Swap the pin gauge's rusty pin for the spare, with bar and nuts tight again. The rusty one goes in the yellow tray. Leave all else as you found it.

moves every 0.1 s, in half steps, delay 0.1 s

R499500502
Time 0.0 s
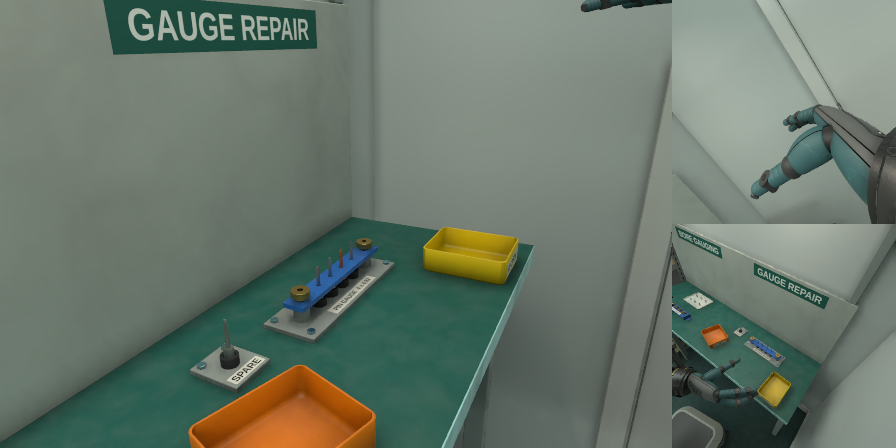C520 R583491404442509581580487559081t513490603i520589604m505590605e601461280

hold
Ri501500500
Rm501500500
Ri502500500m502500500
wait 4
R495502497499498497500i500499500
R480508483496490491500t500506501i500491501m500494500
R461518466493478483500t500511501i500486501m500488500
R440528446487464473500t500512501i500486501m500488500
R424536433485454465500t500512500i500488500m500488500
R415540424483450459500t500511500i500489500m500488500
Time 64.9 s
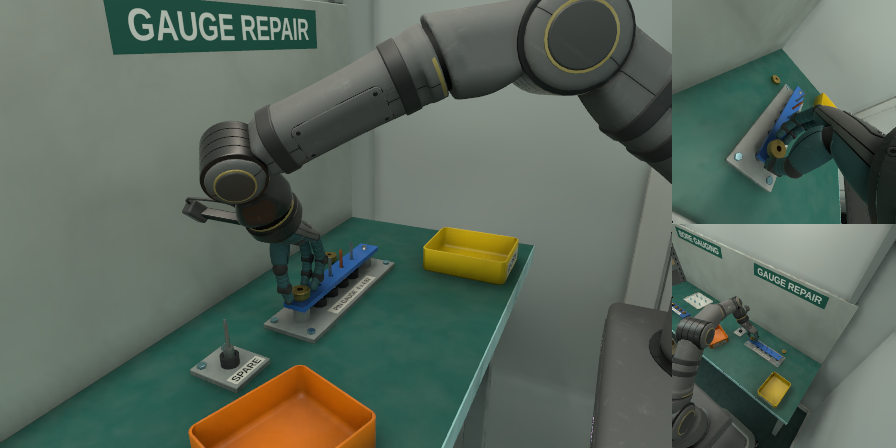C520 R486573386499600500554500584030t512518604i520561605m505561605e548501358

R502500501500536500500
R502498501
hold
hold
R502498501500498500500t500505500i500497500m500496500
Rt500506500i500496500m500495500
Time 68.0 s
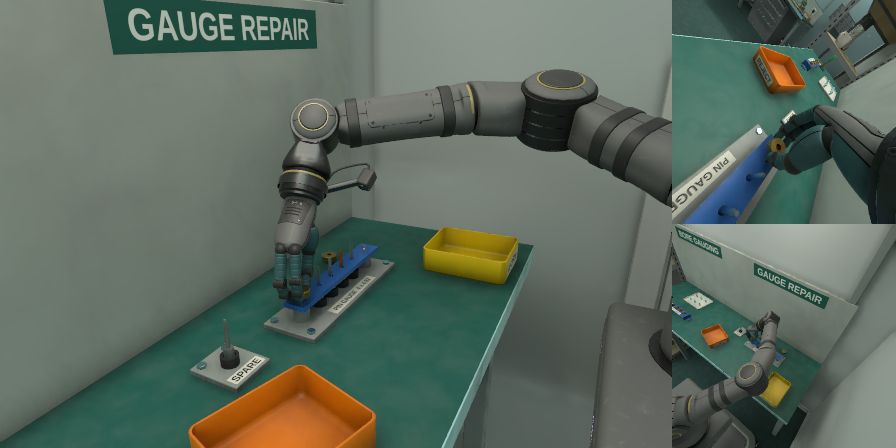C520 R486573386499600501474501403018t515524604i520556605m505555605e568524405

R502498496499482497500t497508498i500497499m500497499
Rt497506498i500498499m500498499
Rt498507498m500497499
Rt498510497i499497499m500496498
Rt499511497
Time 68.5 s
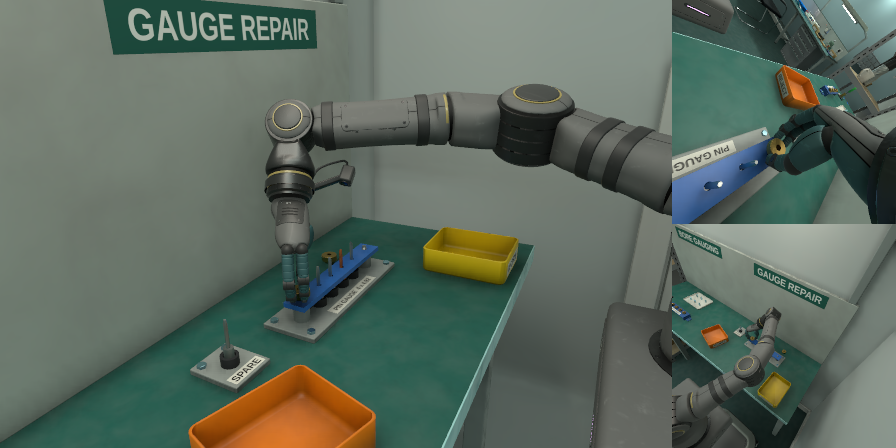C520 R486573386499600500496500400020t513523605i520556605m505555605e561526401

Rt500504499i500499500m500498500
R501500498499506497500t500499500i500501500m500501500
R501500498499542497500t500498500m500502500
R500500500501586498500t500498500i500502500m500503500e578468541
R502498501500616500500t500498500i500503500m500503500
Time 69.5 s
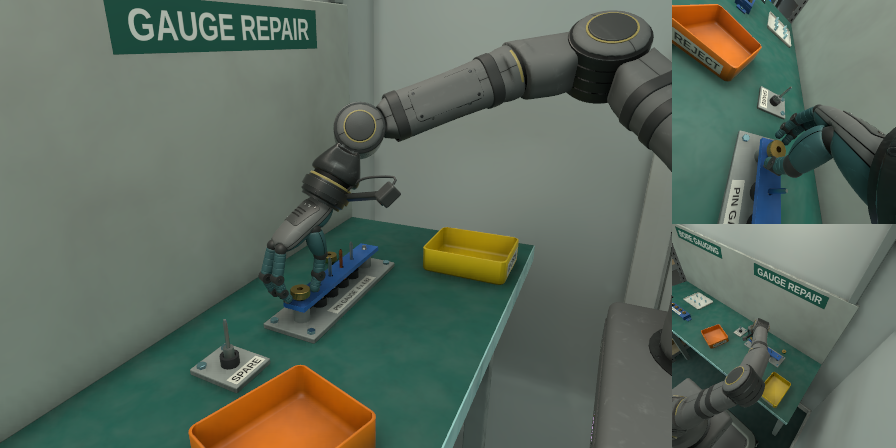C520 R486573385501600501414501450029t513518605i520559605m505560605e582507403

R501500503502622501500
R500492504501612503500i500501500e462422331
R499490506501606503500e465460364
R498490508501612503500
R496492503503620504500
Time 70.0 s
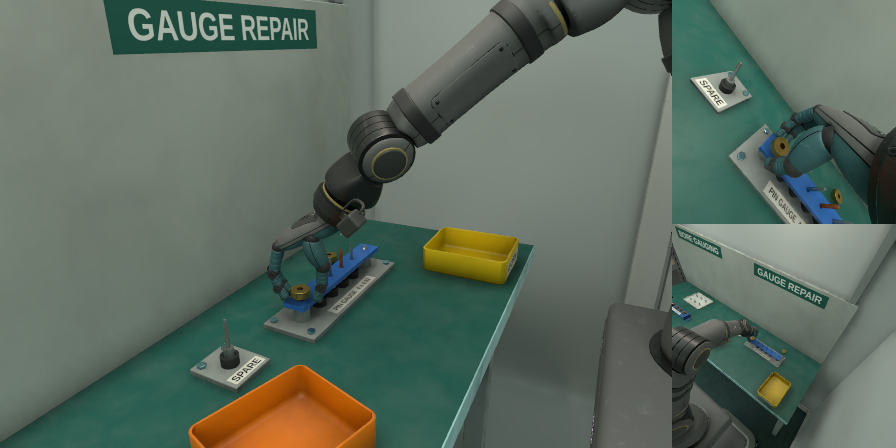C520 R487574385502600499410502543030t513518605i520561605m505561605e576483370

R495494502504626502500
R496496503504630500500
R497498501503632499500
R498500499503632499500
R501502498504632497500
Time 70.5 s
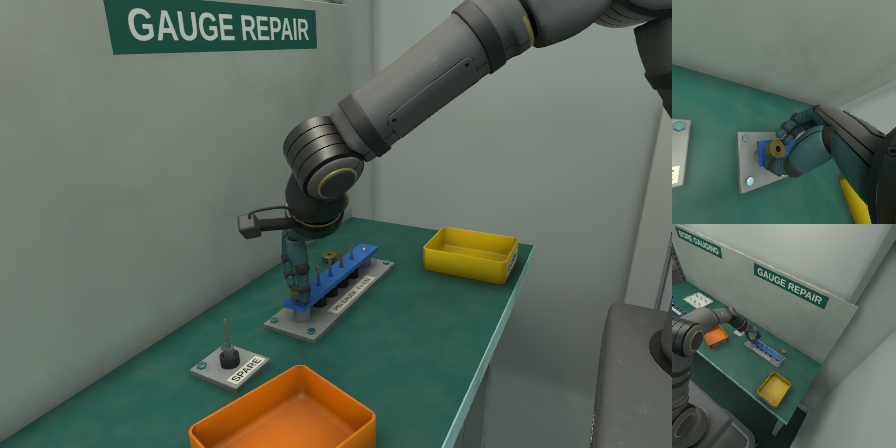C520 R486573386499600499474501597030t513518605i520561605m505561605e564487359

R501502498501632498500
R501502498501632498500
R501500498501620498500
R501500498499582497500
hold
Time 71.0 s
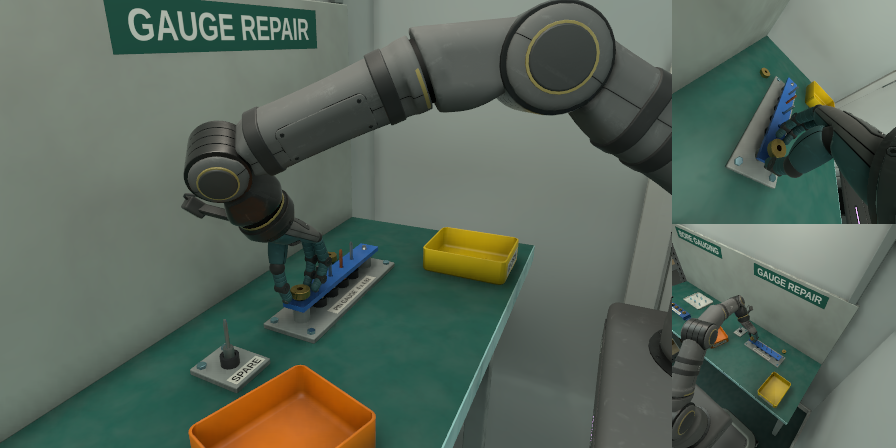C520 R486573386500600500567500574030t513518605i520561605m505561605e546505358

hold
hold
R502500501
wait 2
Rt500504500i500498500m500497500
Rt500506500i500496500m500495500
R501498503500498500500
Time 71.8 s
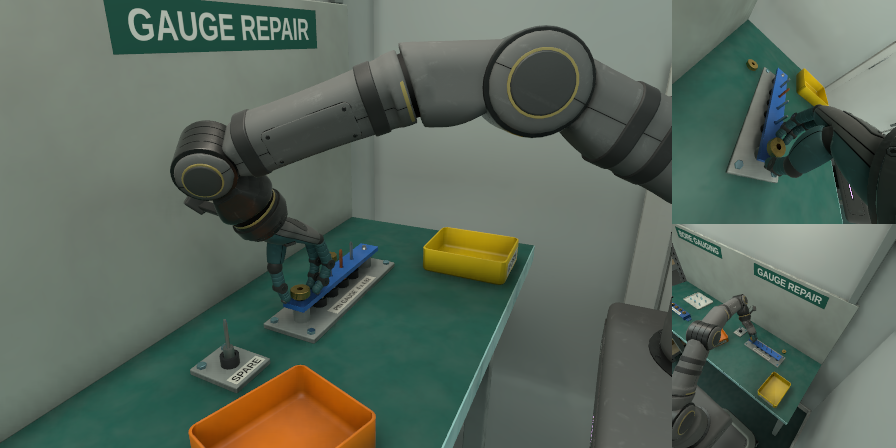C520 R486574385500600500579500561029t513519605i520561605m505560605e543510359

R501498503500490500500i500496500m500496500
R501498503500454500500t501507498m500497499
R499498502500412500500t502522492i499491498m500491496
R502498501500382500500t503530487i498487496m499487494e571406494
R501498503499370502500t503526489i498489496
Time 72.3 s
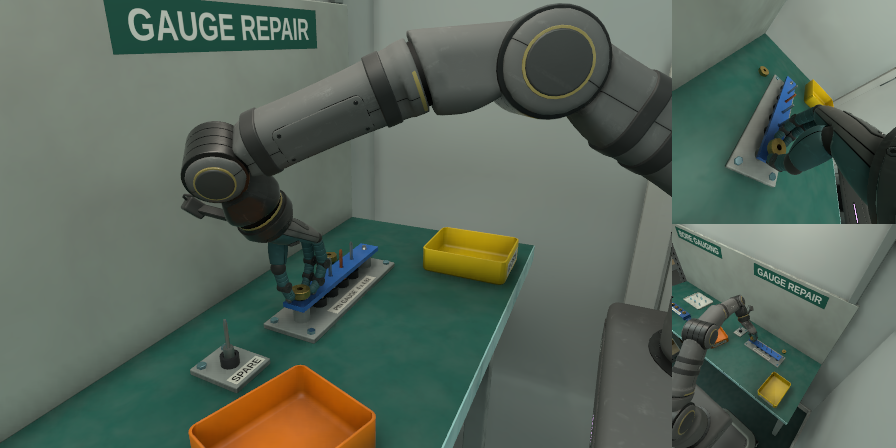C520 R486574385500600500562500578019t513524604i520556605m505556605e546504358

R501498503499368502500t503526489i498488496m500486494
R501498503500368500500t503527489i498487496
R501498503500368500500t502527488
R499498502500370500500t501524491i499490497m500489496
R499498502499374502500t501519493i499493498m499492497
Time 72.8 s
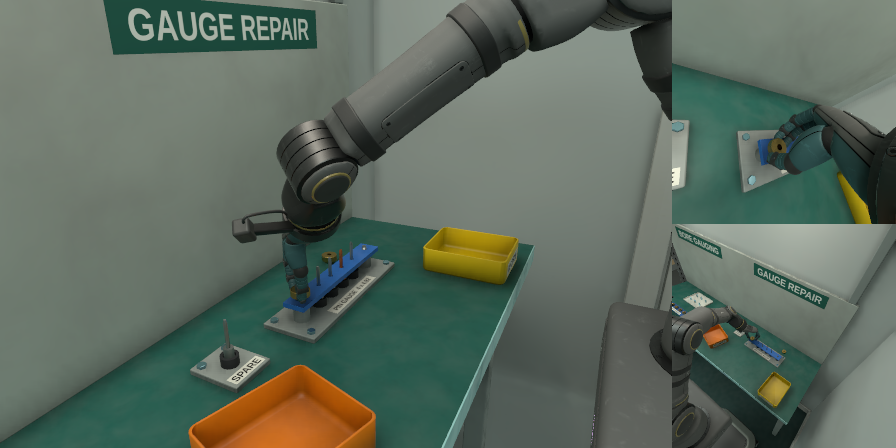C520 R486574385501600500478500598017t513525604i520555605m505555604e564487358

R500500500499380502500t500514496i499495499m499494498
R500500500499390502500t500510497i499497499m500495498
R499502502500398500500t500508498i499497499m501496499
R497502501500402500500m501494498e539536633
R498502499498394499500t501512497i499494499m500492498
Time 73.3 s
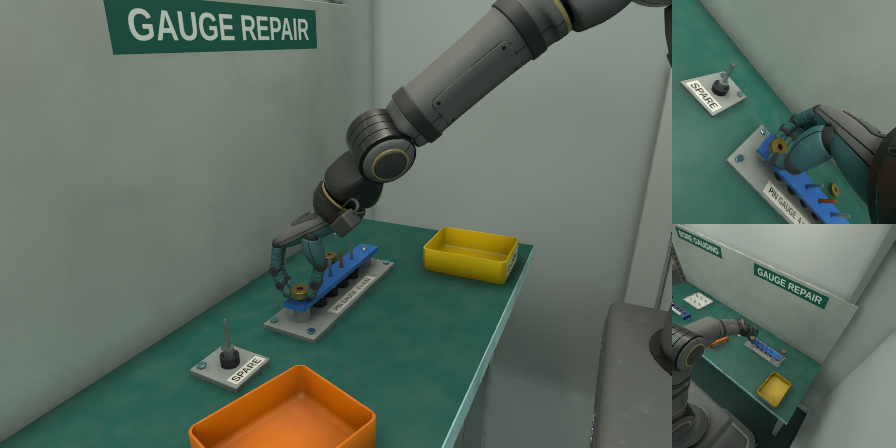C520 R486574385501600500407501535019t513525604i520557605m505556605e575483368

R497498501497382501500t502520493i499491498m500489496
R497494501496372503500t503525490i499489497m500487495
R496494503496368503500i499490497
R497496501495368502500t503523492i499492498m500489496
R498496499496368500500t502520493i499494498m499492497
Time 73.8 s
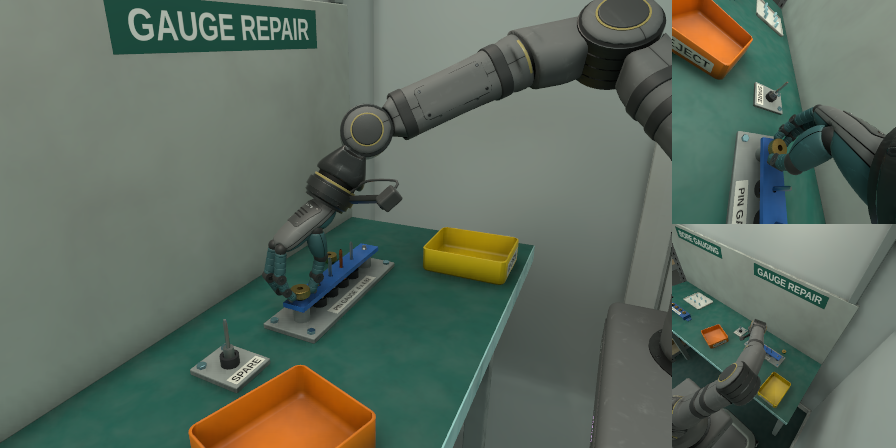C520 R486574386501600502413502450018t512524604i520554605m506555605e582505402

R498498499496368498500t500515495i499496499m499494498
R499498497496372498500t499511497i499497499m500496499
R502498496496406498500t498508498i499498499m500497499
R502498496t497506498i499498499m500498499
Rt497505498i499499499
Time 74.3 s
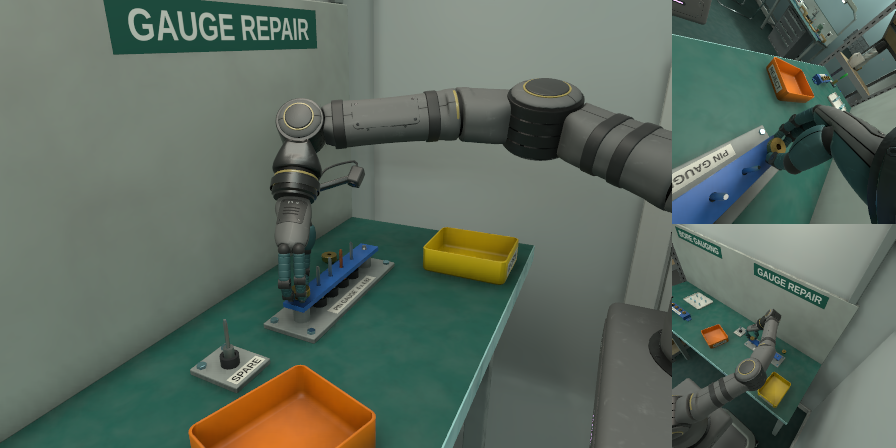C520 R486573386499600500488500401019t514524605i520556605m505555605e564525403

R502500496501496498500t497507498i500498500
Rt498512497i500496499m500495498
Rt499520494i499492498m500492497
R501498498t500520493m500491496
Rt500507498i499497499m500497499
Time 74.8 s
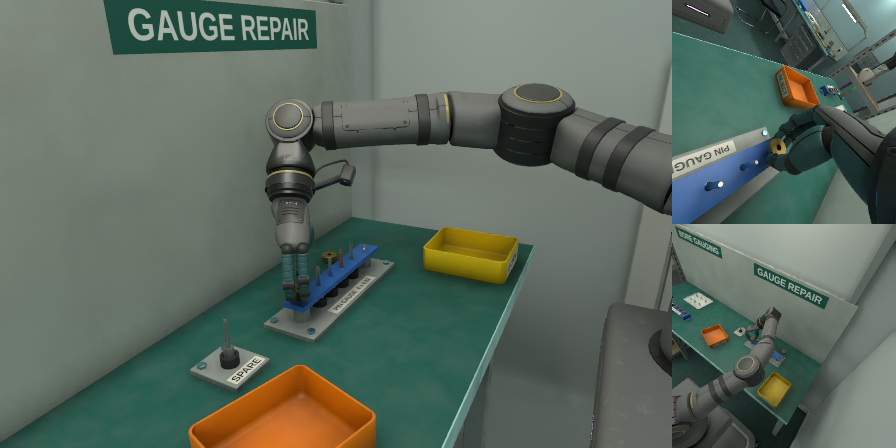C520 R486573386499600500496500400018t513524604i520555605m505555605e562526401

R501498498499506497500t500498500i500501500m500501500
R501498498499542497500t500498500i500502500m500502500e537490524
R501500498499584497500t500498500i500503500m500503500
R502500501500616500500t500498500i500503500m500503500
R503498499500628500500t500497500i500503500m500503500
R503500499497632501500i500501500
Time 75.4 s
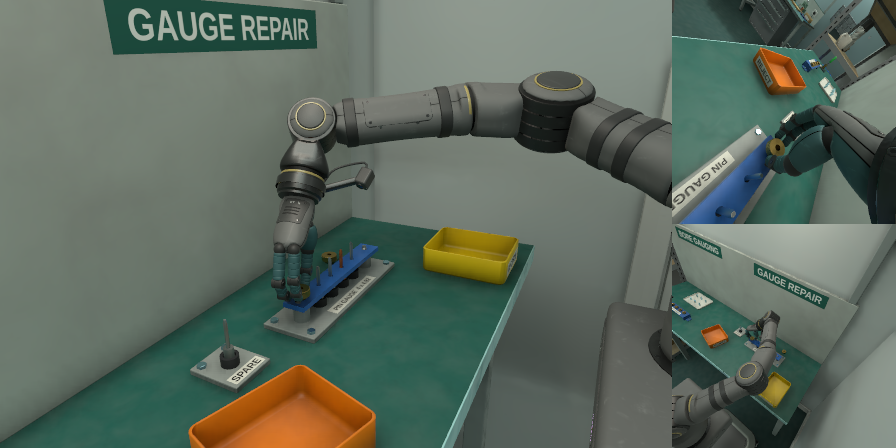C520 R486573386500600501457501410025t513520605i520558605m505557605e572521406

R503502499497632501500m500502500
R503504499500632500500
R503504499500630500500i500501500
R500500500501622503500
R498492504500612504500e463424334
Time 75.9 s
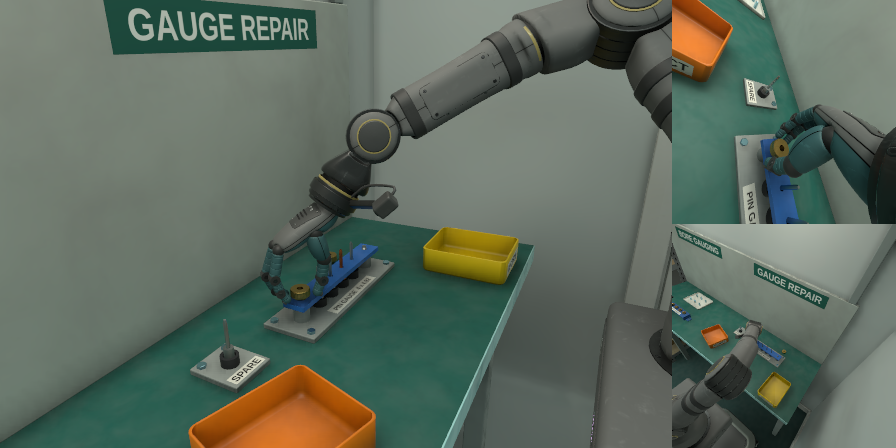C520 R486575385503600501401503486029t513518605i520560605m505560605e581493390

R499490506500606504500e466460367
R497490505501612503500e464486400
R495490502504620502500e456502425
R495492502504626502500
R496496503504630502500
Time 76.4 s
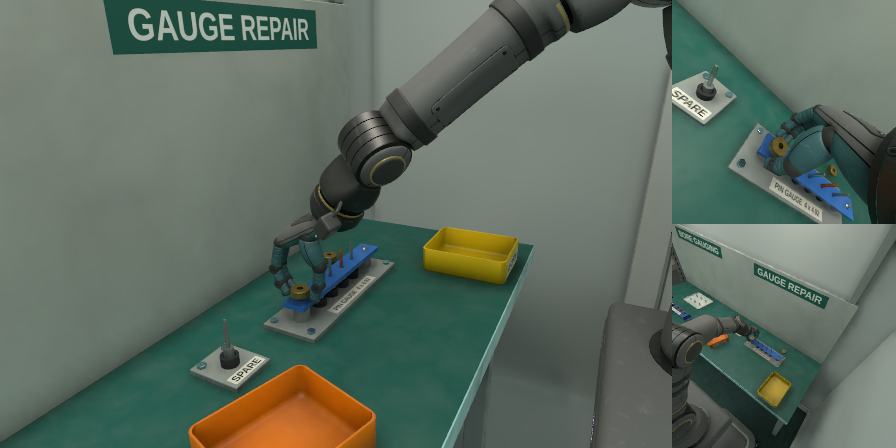C520 R487574385501600498419502559030t513518605i520561605m505560605e572483362

R499500502503632499500
R498502499501632498500
R501502498501632498500
R501502498501632498500
R501502498501632498500
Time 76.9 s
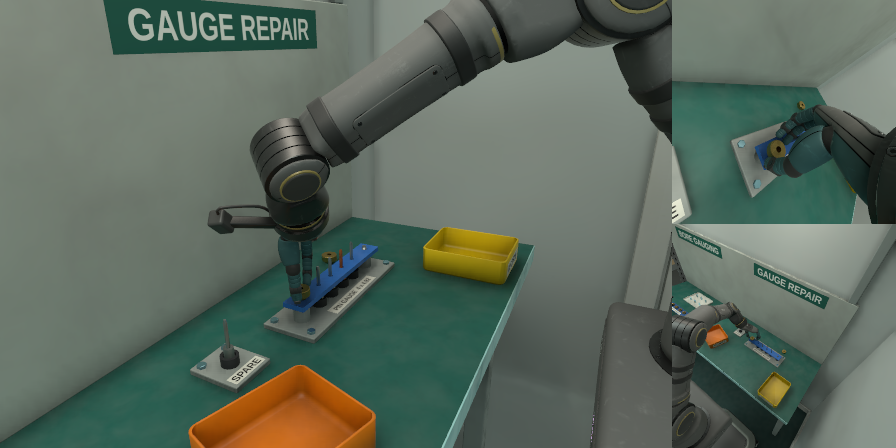C520 R486573386499600499514501599030t513518605i520561605m505560605e556493358

R501502498501620498500
R503500499499582497500
hold
R502498501
hold
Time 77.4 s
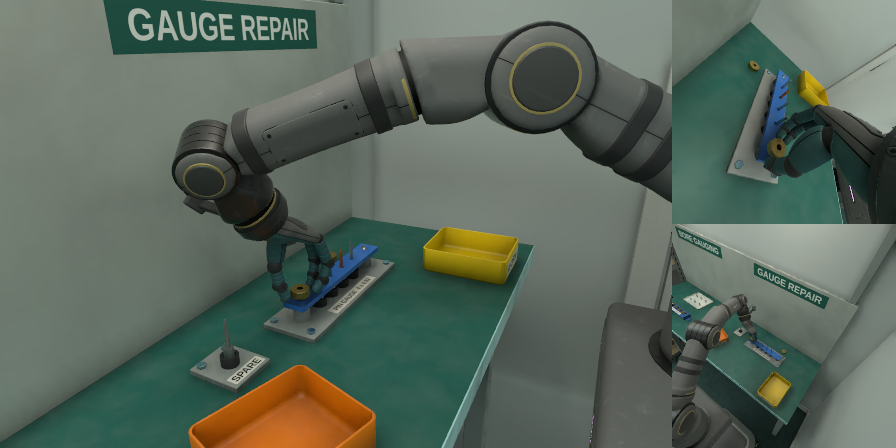C520 R486573385500600500579500562030t513518605i520561605m505560605e543509359

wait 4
R501500503
hold
hold
hold
Rt500504500i500498501m500497500
Rt500506500i500496501m500495500
R499498502500498500500i500496500
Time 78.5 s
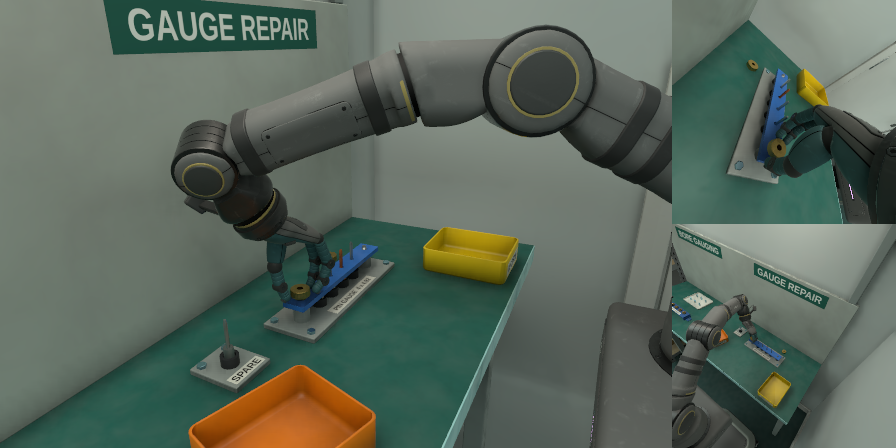C520 R486573386500600500579500561029t513519605i520561605m505560605e543510359

R499498502500490500500t500501500i500499500m501500500
R501498503500454500500t501513496i499494498m500495498
R501498503500412500500t503527489i498487496m500487495e550424495
R502498501500382500500t504538480i497480493m499481491
R504498502500370500500i498482493
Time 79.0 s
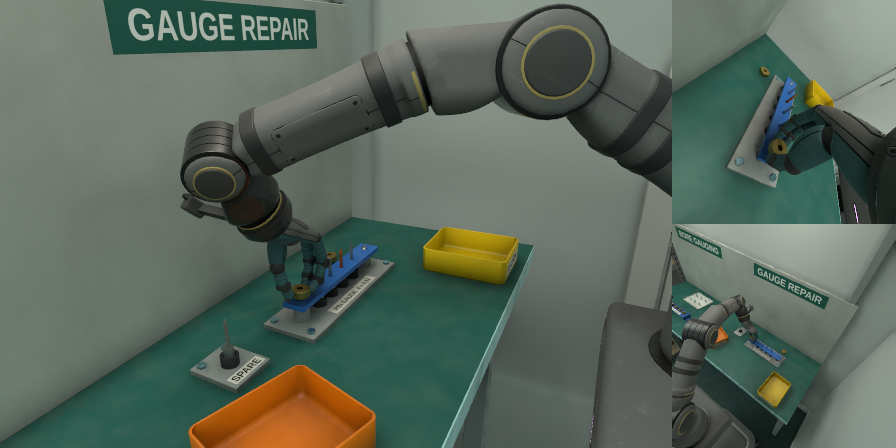C520 R486574386500600500562500578019t514524604i520555605m505556605e546504358

R504498502500368500500t502535481m499482491
R504496502500368500500t501532485i498485495m499484493
R503498504500368500500t500527489i498489497m500487495
R503498504500368500500t499520493i498493498m500490497
R503498504499374502500t498514496i499496499m501493498
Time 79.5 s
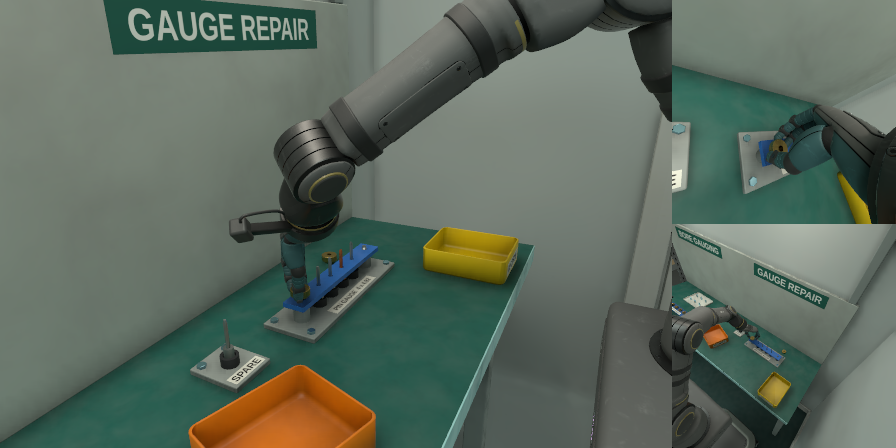C520 R485573385500600500469500595016t515525604i520553605m504555604e564487358

R503500504497380501500t497510497i500498499m501496498
R503500504500388500500t497507498i500499500m501497499
R502502505500396500500t497504499i500499500m500497499e539512597
R500502504499402502500t498507498i499498499m500495498
R498502504497394501500t499512496i499494498m500492497
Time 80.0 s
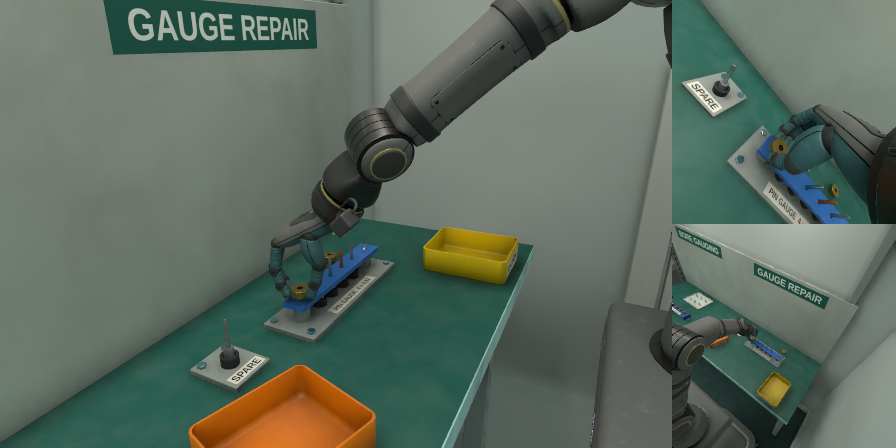C520 R486574385502600501406501535019t513524604i520556605m505557605e575483368

R498496504496382503500t500518494i499492498m500489497
R497492505496372503500t501525490i499489497m500486495
R496492507495370504500t503531486i498488496m499484494
R496494507496368503500t502529488i498490497m499486494
R497496505496368503500t501525490i498493497m499489495e425628535
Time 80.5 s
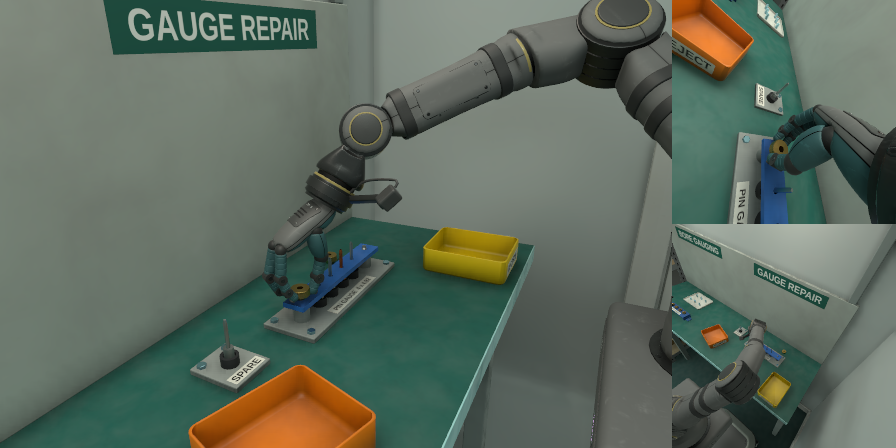C520 R486574385501600501413502450017t514524604i520552604m505555605e582505402

R495496504497368501500t498520493i499494498m501492497
R496498503496374500500t495514496i500496499m501495498
R497498501496408498500t493510497i500497499m501496499
R498498499498450499500t493507498i499498500m500497499
Rt494505498i499499499m500498499
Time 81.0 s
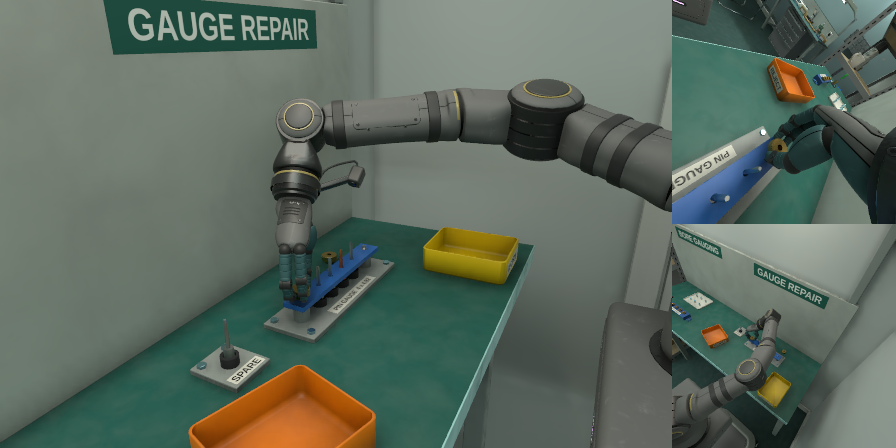C520 R486573386500600501483501402018t517524604i521555605m505555605e564526403

Rt496504499i499500500m500498499
hold
Ri500499500
R499498502498502499500t499503500i500499500m500499500
R499498502498508499500t501500500i500500499m500501500
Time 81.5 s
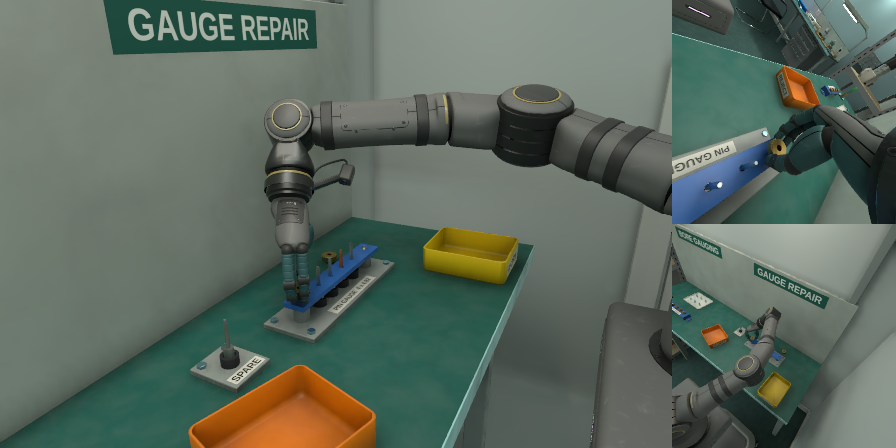C520 R486573386500600501496501400021t513522605i520556605m505556605e561526401

R499498502500542500500t501499500i500501500m500502500
R499500502500584500500t501498500i500502500m500503500e580468542
R502500501500616500500t500498499i500502500m500503500
R503498499497630501500t500497500i500503500m500503500
R503498499497632501500i500502500
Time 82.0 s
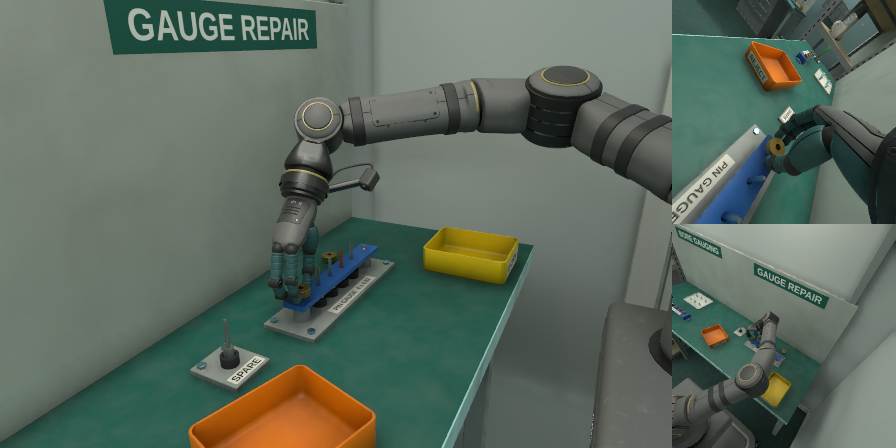C520 R485573386500600501458501409025t514520605i520558605m505558605e572521406

R503500499499632502500
R503504499500632500500t499500500i500501500
R502504501500630500500
R501500503499622502500
R498492504500612504500e464424332
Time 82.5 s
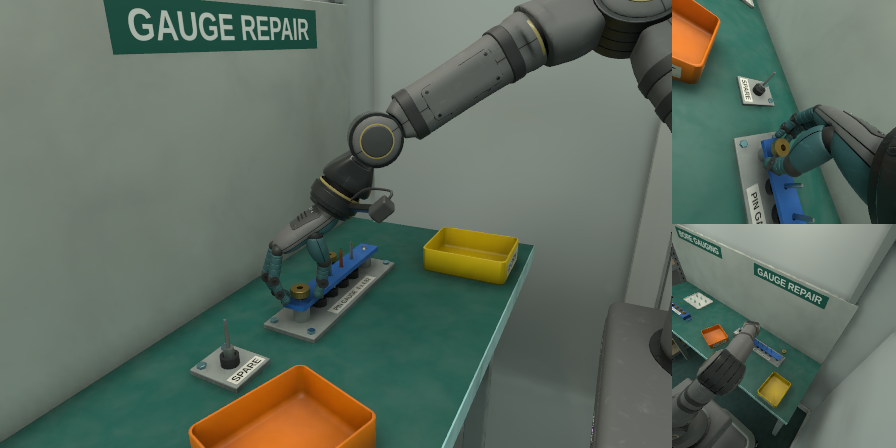C520 R486575385503600500400503496030t513518605i520561605m505560605e581493391

R499490506500606504500m500501501e467460365
R497490505501610503500
R496490503503620504500
R495492502504628502500
R496496503504632500500
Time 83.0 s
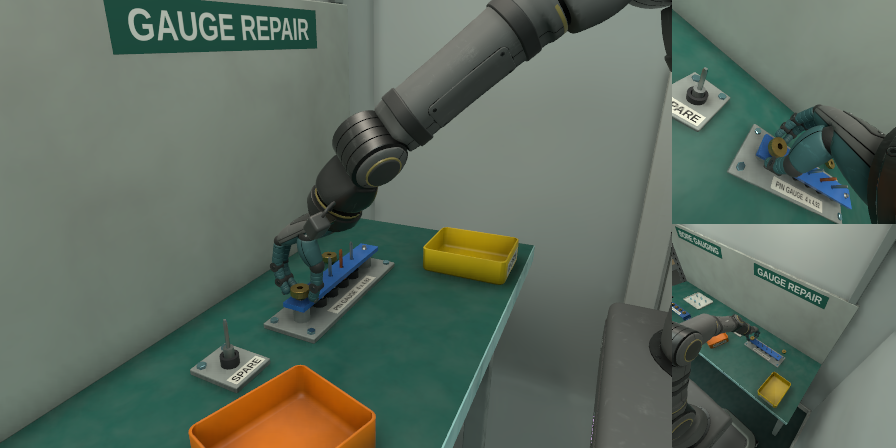C520 R486573386500600498431501573030t513518605i520561605m506561606e572483363

R497500501503632499500
R500502500503632499500
R501502498501632498500
R501502498501632498500
R501502498499632497500
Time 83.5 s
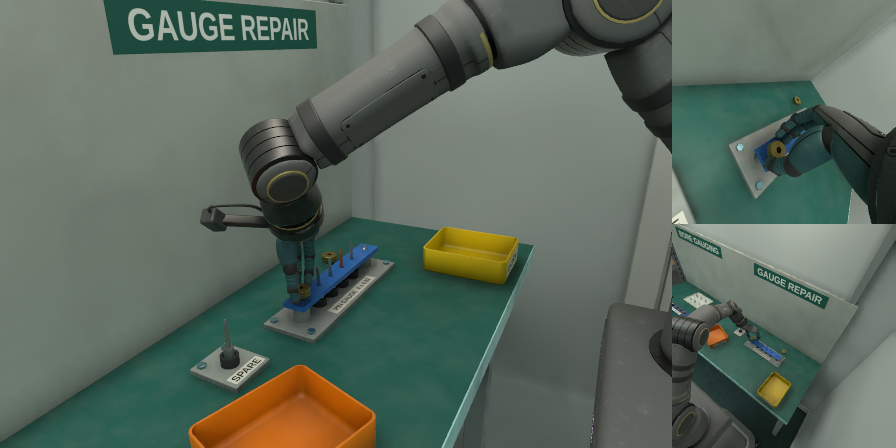C520 R486573386499600500525500597030t513518605i520561605m506561606e556493358

R501500498499620497500
R503500499501582498500
hold
hold
hold
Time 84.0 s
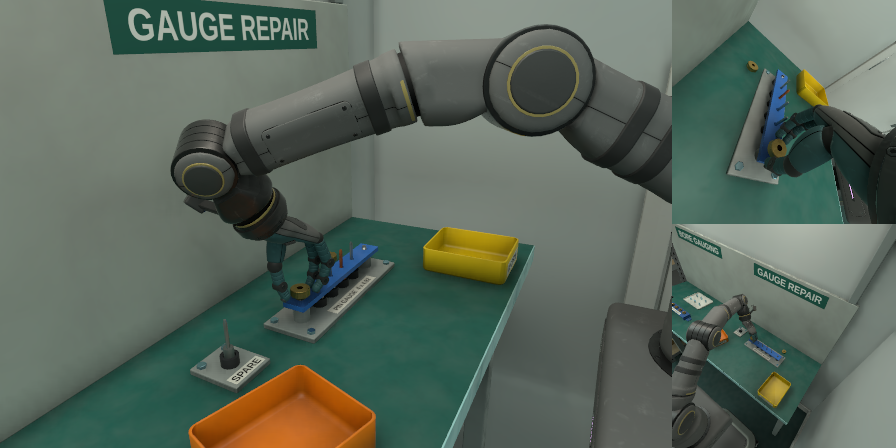C520 R486573386500600500579500561030t513518605i520561605m506561606e543510359

hold
Rt500502500m500499500
Rt500506500i500495500m500494500
hold
R500498500500498500500i500495500
R500498500500490500500t500508497i499498499m500497498
R499500502499452502500t502523491i498491497m499490495
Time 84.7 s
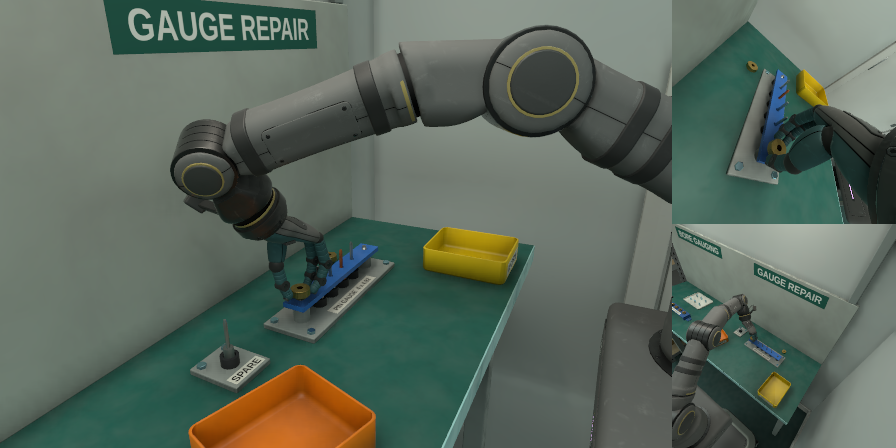C520 R486573386500600501579499562021t513522605i520556605m506557606e543510359

R501500503499412502500t503531486i498487495m499485493
R501498503500382500500t503531486i498486495m499484493e570406496
R503496504500372500500t504533484i498485495m500483493
R501496503500368500500t503531485i498486495m500485493
R501498503500368500500t502528487i499489496m500487494
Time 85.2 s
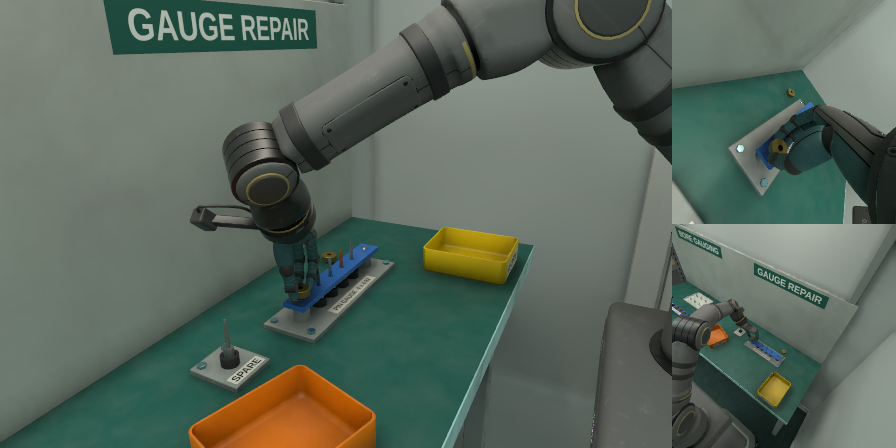C520 R486573386500600500519500598017t513525604i519554604m505555605e553496358

R501498503500368500500t501523491i499492498m500491496
R501498503500368500500t501518493i499494498m500493497
R501498503500372500500t500515495i499496499m501495498
R501500503500378500500t500511497i500498500m501496499
R501500503500388500500i500497499
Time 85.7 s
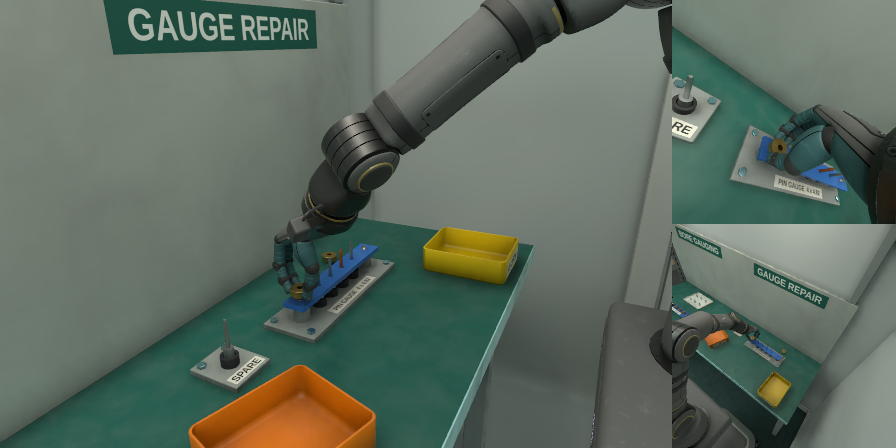C520 R486573385501600500435501576018t513524604i520555605m505555605e570483360

R498500504500398500500t500514495i499494498m500493497
R498502504499402502500t500518494i499492497m500490496e542536632
R497502501497394501500t501522492i498490497m499488495
R497496501496382503500t502530487i498487496m499485494
R498494504496372503500t504532484i498486495m499484493
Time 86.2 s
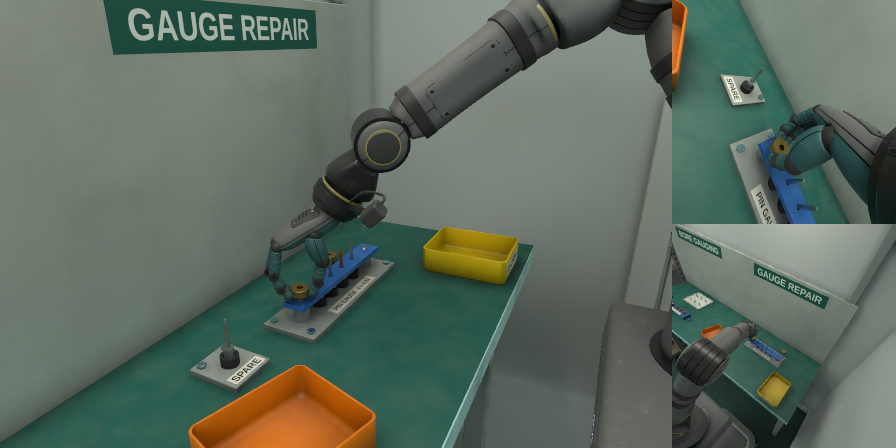C520 R486574385502600501400502506018t512525604i520555604m505556604e579487381

R497494505496368503500t504533483
R497494505496368503500t504532485i498488496m501486494
R496496503495368502500t502529487i498489496m501488495
R497496501496368500500t501524490i499491497m501490496
R497498501496372498500t499520493i499493498m500493497
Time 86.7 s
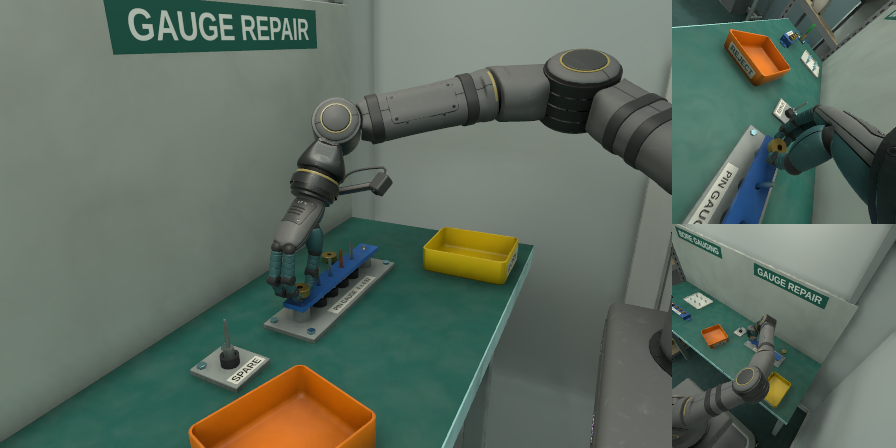C520 R486573386500600502439501420017t514525604i520555604m505555604e577517407

R498498499498408499500t498515495i499495499m500495498
R501498498498450499500t497511496i499497499m500496498
Rt497510497m500496499
R500498500498496499500t498512497i499495499
Rt499519494i499492498m500491497
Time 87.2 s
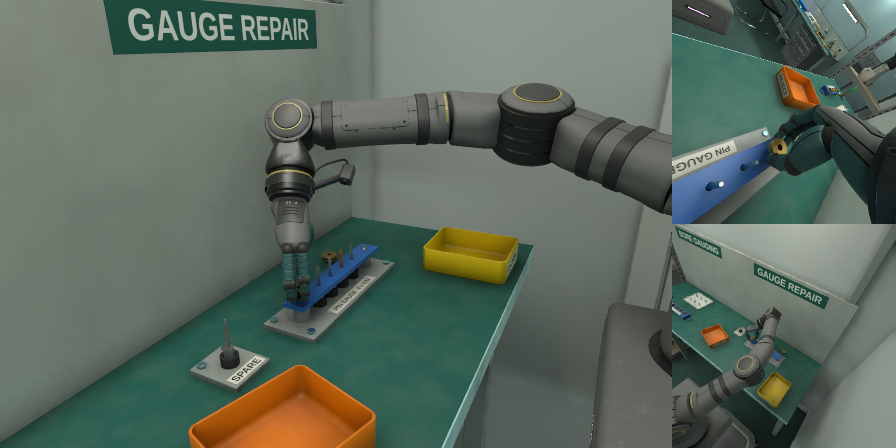C520 R486573386500600501496501400019t513524604i520556604m505556605e561526401

Rt501529487i498487496m500486494
Rt500523491i498490497m500489496
Rt500509498i499496499m500496499
R499498497500508500500t500499500i500501500m499501500
R498498499500542500500t500498500i500502500m499502500e541490526
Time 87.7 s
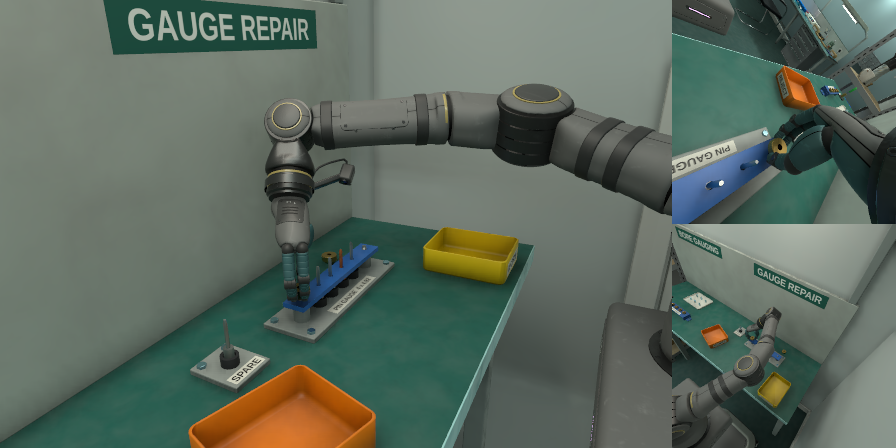C520 R486573386500600500496500400019t513524604i520555605m506556605e561526401

R500498500500586500500t500498500i500503500m500503500
R502498501498616499500t500498500i500503500m500503500
R502498501497628501500t500498500i500503500m500503500
R503500499497632501500i500501500
R501500498497634501500i500499500
